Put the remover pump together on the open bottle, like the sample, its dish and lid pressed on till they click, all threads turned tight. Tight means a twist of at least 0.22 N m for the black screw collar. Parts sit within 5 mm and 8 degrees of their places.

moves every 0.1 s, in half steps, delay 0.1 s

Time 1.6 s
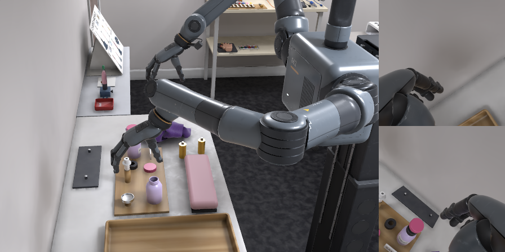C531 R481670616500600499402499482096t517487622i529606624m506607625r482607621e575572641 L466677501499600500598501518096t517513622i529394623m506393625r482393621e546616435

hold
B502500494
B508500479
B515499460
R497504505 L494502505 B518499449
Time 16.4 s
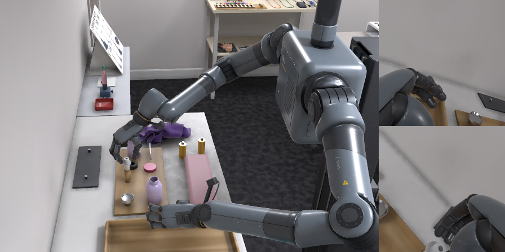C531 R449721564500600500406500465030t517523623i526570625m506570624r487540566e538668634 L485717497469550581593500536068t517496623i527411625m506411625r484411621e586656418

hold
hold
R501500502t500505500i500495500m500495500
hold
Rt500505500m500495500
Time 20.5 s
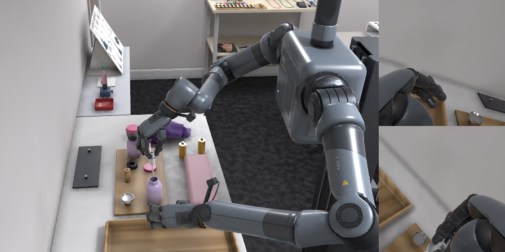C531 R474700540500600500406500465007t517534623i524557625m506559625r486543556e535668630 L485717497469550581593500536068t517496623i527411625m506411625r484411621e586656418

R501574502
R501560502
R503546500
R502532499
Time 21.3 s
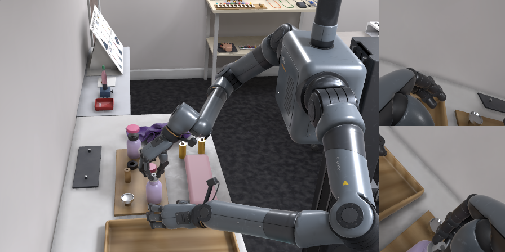C531 R474720539499600500406499465007t517534623i524557625m506558625r486543556e540674629 L485716497469550581593500536068t517496623i527411625m506411625r484411621e586656418

R500500500500502500500t500505499i500498499m500497499 L490508549497496500500e502554529
Rt500499500i500501500m500501500 L484514576497494500500e505588555
R500500503500498500500t500499500i500502500 L479518596497492500500e513614584
Rt500498500i500502500m500502500 L476520605496492498500e522624618
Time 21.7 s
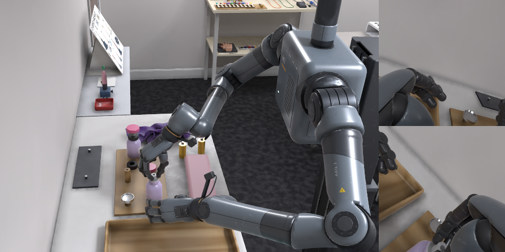C531 R474720539499600500406499466009t516533624i524557625m506559625r486543556e540674629 L483719506467551580593500538068t517496623i527411625m506411625r484411621e586667424

R498498501t500498500i500502500m500502500 L477524603496492498500e529616643
R500482503t500495500i501507500m500507500r500499502 L475536588497494500500e522588638
R494468512t500490500i501514500m500512500r500499505 L478546566e510556612
R475484543500502500500t500485500i502517500m500515500r500497507 L480546546e499532580
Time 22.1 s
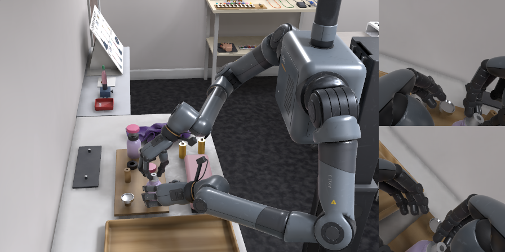C531 R474720540499600500406499465014t516530624i525560625m506561625r486543556e540673629 L478723526464553577591500542068t517496623i527411625m506411625r484411621e591691452

R454510574500504500500t500485500i502516500m500515500r500498507 L483542534500498500500e493520556
R445528595500506497500t500490500r500499505 L485534527e491514540
R444530603500506497500r500500503 L489528524e492510532
R442530604500506500500r500500502 L496516514
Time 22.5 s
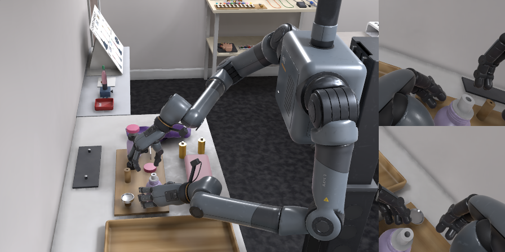C531 R466719554500600500406500467049t516514624i526579625m506580625r487540564e542669637 L474734537464553577590500543068t517496623i527411625m506411625r484411621e589696465

R442530604 L500504503
R445530597500504500500
R451526587500506500500
R462518568
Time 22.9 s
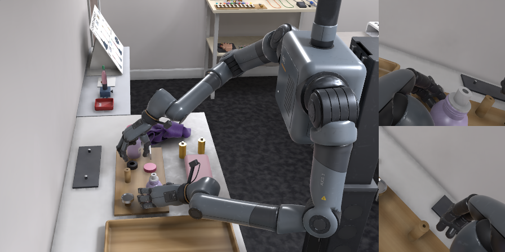C531 R454726576500600500404500471052t516512624i527581625m506581625r487540566e545665643 L473736538464553576590500543068t517496623i527411625m506411625r484411621e589697467

R474514548500502500500
R486508524e495490504
R497502505
hold
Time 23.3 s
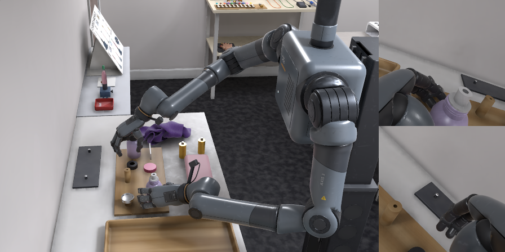C531 R447729588500600499404500473052t516512624i527581625m506581625r487540566e544662644 L473736539464553576590500543068t517496623i527411625m506411625r484411621e589697467

hold
hold
hold
R509516495
R517534492 L500500500
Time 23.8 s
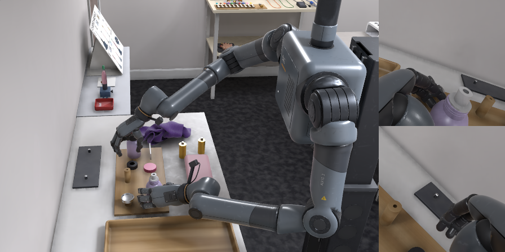C531 R447729587500600500404500473052t516512624i527581625m506581625r487540566e544662644 L473736538464553576590500543068t517496623i527411625m506411625r484411621e589697467

R517548492
R511550494
R506542495
R504532499
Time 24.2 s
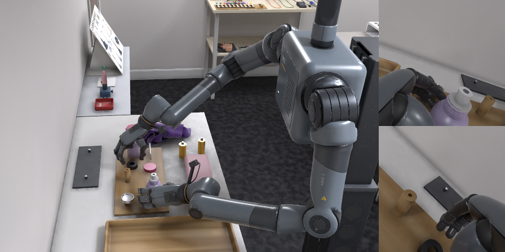C531 R450738586500600500404500473052t516512624i527581625m506581625r487540566e546667642 L473736538463553576590500543068t517496623i527411625m506411625r484411621e589697467

R502518499
R500504500
hold
hold
Rt500503500i500497500m500497500
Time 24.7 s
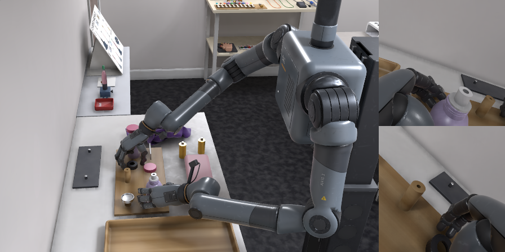C531 R451742586500600500404500473052t516512624i527581625m506581625r487540566e547669641 L473736538463553576590500543068t517496623i527411625m506411625r484411621e589697467

Rt500509500i499492500m500491500
Rt500512500i499488500m500487500
Rt500508500i499492500m500492500
Rt501509498i500496499m500496498r500500499
Rt502523494i499492498m500490496r500500498
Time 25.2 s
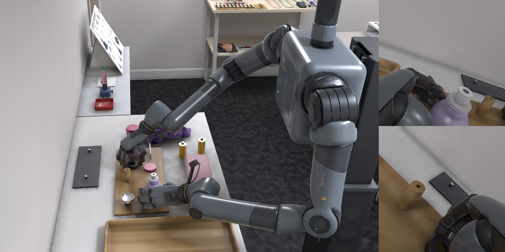C531 R451742586500600500404500473036t516520624i526571625m506572626r487540566e547669641 L473736538464553576590500543068t517496623i527411625m506411625r484411621e589697467

Rt503533489i499487496m500485494r500500497
Rt502524493i499489498m500487496r500500497
R500496500t502525493i499487497m500484495r500500497
R500476500r500500497
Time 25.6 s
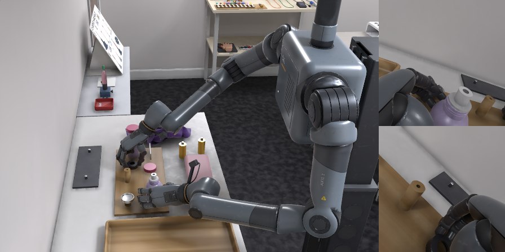C531 R451742586500600500404500473032t516523623i526571624m506573625r487540564e547669641 L473736538464553576590500543068t517496623i527411625m506411625r484411621e589697467

R500452500m500485495r500500497
R500424500t503524493i499489497r500500497
R500404497t502522494i499490498m500487496e491454530
R503396490t503523494i499489498m500486496r500501498
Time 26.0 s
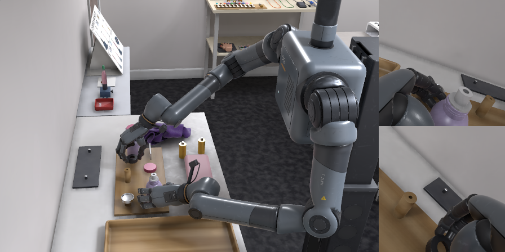C531 R451733586500600500404500473032t516523623i526570624m506572625r487540560e547665644 L473736538464553576590500543068t517496623i527411625m506411625r484411621e589697467

R510406477502496499500t503526492i499488497m500485495r500501498
R520432451502464499500t503528491i499487496m500484494
R531460427500430497500r500501499
R541482407500414497500i499487497
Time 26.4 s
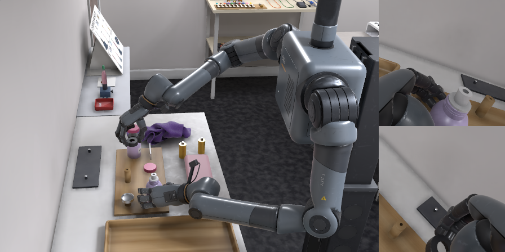C531 R453713580500600500407500462032t516523623i526570624m506572625r487541558e544656648 L473736538464553576590500543068t517496623i527411625m506411625r484411621e589697467

R545494396499410498500m500484495r500501499
R547500389499408498500r500501499
R547500389499410498500
R545500396500414497500t503526492m500485495
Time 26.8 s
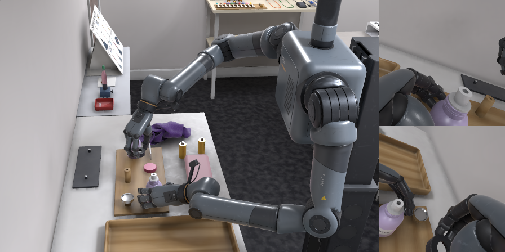C531 R462711559500600501450500413032t516523623i526570624m506572625r487542557e535650644 L473736539463553576590500543068t517496623i527411625m506411625r484411621e589697467

R541504407500424497500t503525493i499488497
R531510430499446498500
R521516455499466498500t502524493
R511512481499484498500i499489497m500486495
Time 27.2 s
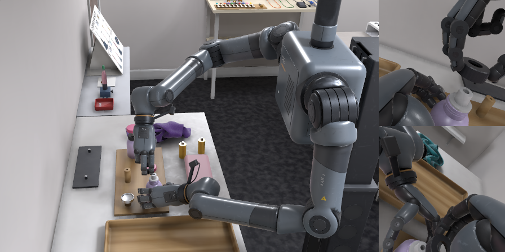C531 R470712540500600501499501400032t516523623i526570624m506572625r486543556e524651630 L473736538463553576590500543068t517496623i527411625m506411625r484411621e589697467

Rt502520495i499490498m500487496
Rt502518496i499492498m500489497
Rt502516496i500493498
R501500502m500490497
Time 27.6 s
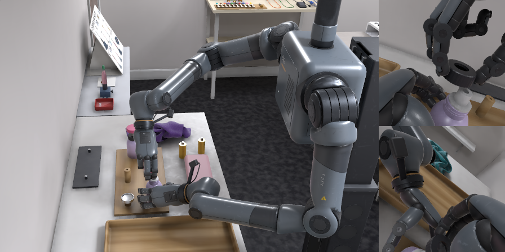C531 R472714536500600500510500401033t516522623i526570624m506572625r486543556e523652627 L473736538463553576590500543068t517496623i527411625m506411625r484411621e589697467

R510502515t502517496 L501502502
R518506526t502520495i499491498m500488496 L502504503
R515512522t502522494i499490498m500487496
R505518509t502523494
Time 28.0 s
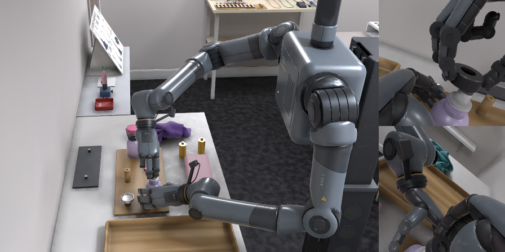C531 R474714539500600500510500400033t516522623i526570624m506572625r486543556e525652630 L473736539464553577590500543068t517496623i527411625m506411625r484411621e589697468

R500516500
R500514497
R500510500
R500506500 L501500502
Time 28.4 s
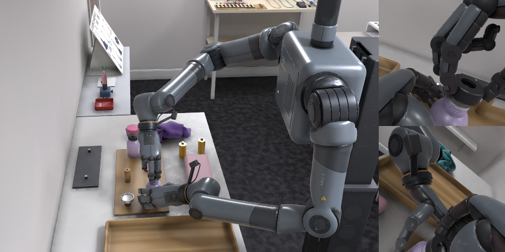C531 R475718540501600500510500400033t516522623i526570624m506572625r486543556e526654631 L473736539464553576590500543068t517496623i527411625m506411625r484411621e589697468

R500504500
R500504500
R500504497
R500504497
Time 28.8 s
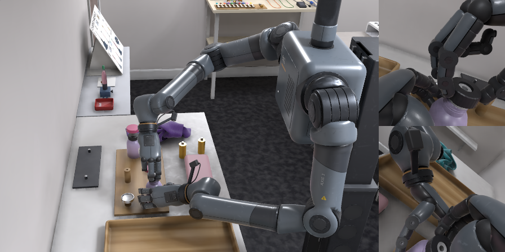C531 R475719540500600500510500400033t516522623i526570624m506572625r486543556e526654630 L474736539464553576590500543068t517496623i527411625m506411625r484411621e589697468

R502504499t502522494
R500506500
R500510500
R500512500
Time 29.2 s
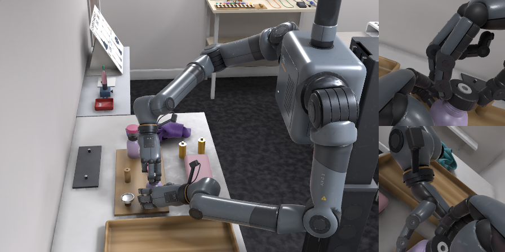C531 R475720540500600500510500400033t516522623i526570624m506572625r486543556e526655630 L474736539464553576590500543068t517496623i527411625m506411625r484411621e589697468

R500508500
hold
Rt502523494
Rt502522494
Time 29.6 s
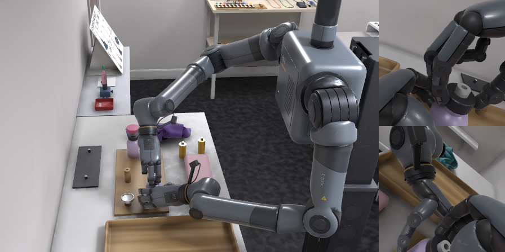C531 R475721540500600500510500400033t516522623i526570624m506572625r486543556e526655629 L474736539463553576590500543068t517496623i527411625m506411625r484411621e589697468

Lt500496500i500503500m500503500r500503500
Lt500491500i499509500m500508500r501508500
Lt500487500i499512500m500512500r501512500
Lt500488500i499512500m500512500r501512500
Lt500499500i500503500m500504500r501506500
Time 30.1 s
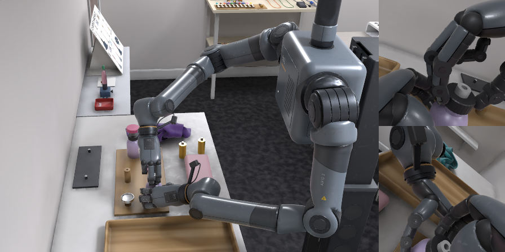C531 R475721540500600500510500400032t516522623i526570624m506572625r486543556e526655629 L474736539464553576590500543051t517487624i527421625m506420625r484420621e589697468

Lt501491499i500503499m500500499
Lt502475495i499510498m500504498
Lt503462490i499518496m500508497
R500502500501506502500 Li499519496m500510498
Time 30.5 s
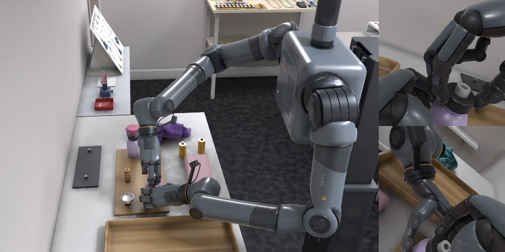C531 R475722540500600500510500400032t516522623i526570624m506572625r486543556e526655629 L474737539464553576590500543048t517485623i526422624m506420624r485424621e589697468

R500502500501538502500 L499502498t504462489i498523495m500514497r500503500e506500511
R502502499501572502500t503524493i499489497m500486495 L499504498r500504500
R503500498498588501500t503528492i499488497m500484495 L502504499
R502500496498592501500t504530490i499486496m500483494 L502506499498500501500t505462488i498523495r500506499
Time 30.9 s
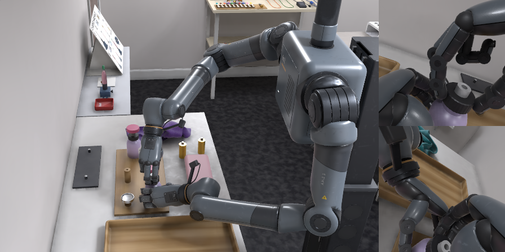C531 R474722540500600501474501403032t516522623i526570624m506572625r486543556e529656633 L474737539464553577590500543046t516484623i526422624m506421624r485425621e590697469

R500500497498594501500 L500508497e505502509
R499498496500596503500i499487497 Le505502509
R499498496500598503500t504528491
R498496497500598503500
